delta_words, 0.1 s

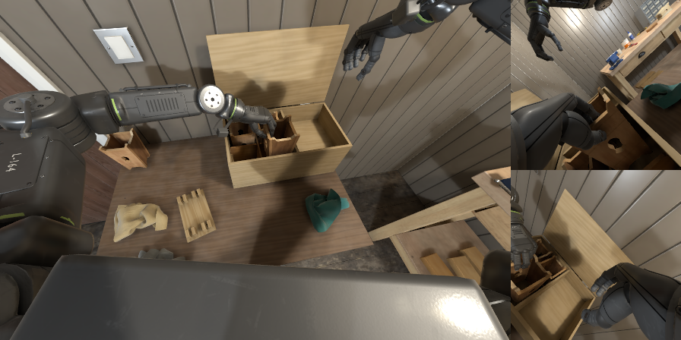R 230 209 408, 0 100 0, -35 0 94, 30, tips 13 18 104, 17 61 105, 4 61 105, -11 61 102, -23 63 92. L 37 398 387, 35 94 5, -93 35 -13, 4, tips 13 -31 105, 20 -48 105, 5 -47 105, -8 -36 47, -18 -35 42. Base. Head 3 57. Camera 611, 0 84 54, 100 0 0

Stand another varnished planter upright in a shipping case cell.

R right 0 tipaway 0 close 1t500500500m500500500r500500500l499500500 L right 1 down 21 tipaway 0 close 4t501484494i498509497m499512493r500500500l500500500 B500500500
